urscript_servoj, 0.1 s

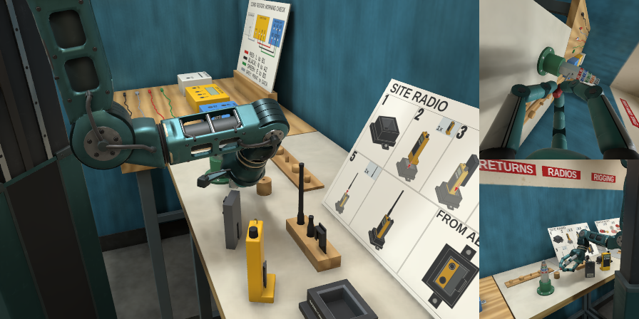R joints -39 -3 96 29 -102 -76, 169 314 94, -57 73 -38, -2 45 89, 9, tips 0 -13 151, 10 6 151, -12 7 152. Torso joints 834. Base. Camera 514 -451 482, -36 84 -42, 93 37 -5
servoj([-0.6778, -0.0482, 1.6694, 0.5119, -1.7755, -1.3266])
rq_move(240)
set_thumb([0.000, -0.013, 0.151])
set_index([0.010, 0.006, 0.151])
set_middle([-0.012, 0.007, 0.152])
set_torso([0.834])
set_base([0.000, 0.000, 0.0000])

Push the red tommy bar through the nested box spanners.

servoj([-0.6981, -0.0636, 1.7163, 0.5029, -1.7791, -1.2748])
rq_move(255)
set_thumb([0.000, -0.001, 0.144])
set_index([-0.008, -0.003, 0.140])
set_middle([0.008, -0.004, 0.139])
set_base([0.000, 0.000, 0.0004])
